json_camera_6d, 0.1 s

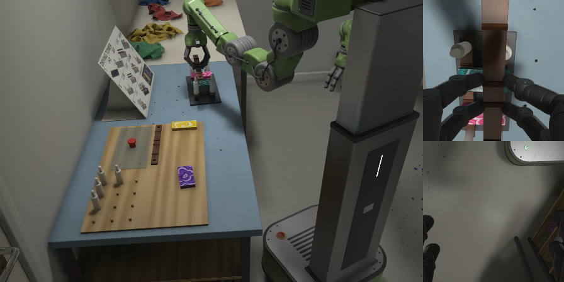R 596 -265 1800, 5 81 58, -88 31 -36, 126, tips 18 -74 147, 18 74 147, -18 74 147, -18 -74 147. L -60 -331 1702, 5 82 58, -99 11 -7, 19, tips 18 17 146, 18 -18 146, -18 -18 146, -18 17 146. Base. Camera 887, -5 -81 -58
{"right": {"position": [0.596, -0.265, 1.800], "rotation": [0.466, 0.499, -0.731, -0.884, 0.305, -0.355], "gripper": 0.126, "thumb": [0.018, -0.074, 0.147], "index": [0.018, 0.074, 0.147], "middle": [-0.018, 0.074, 0.147], "ring": [-0.018, -0.074, 0.147]}, "left": {"position": [-0.060, -0.331, 1.702], "rotation": [0.117, 0.569, -0.814, -0.992, 0.105, -0.069], "gripper": 0.019, "thumb": [0.018, 0.017, 0.146], "index": [0.018, -0.018, 0.146], "middle": [-0.018, -0.018, 0.146], "ring": [-0.018, 0.017, 0.146]}, "base": [0.000, 0.000, 0.000]}

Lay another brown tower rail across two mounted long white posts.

{"right": {"position": [0.597, -0.265, 1.800], "rotation": [0.466, 0.500, -0.730, -0.884, 0.305, -0.355], "gripper": 0.126, "thumb": [0.018, -0.074, 0.147], "index": [0.018, 0.074, 0.147], "middle": [-0.018, 0.074, 0.147], "ring": [-0.018, -0.074, 0.147]}, "left": {"position": [-0.055, -0.327, 1.716], "rotation": [0.117, 0.577, -0.808, -0.992, 0.105, -0.068], "gripper": 0.004, "thumb": [0.018, 0.010, 0.143], "index": [0.018, -0.007, 0.142], "middle": [-0.018, -0.007, 0.141], "ring": [-0.018, 0.007, 0.142]}, "base": [0.000, 0.000, 0.000]}
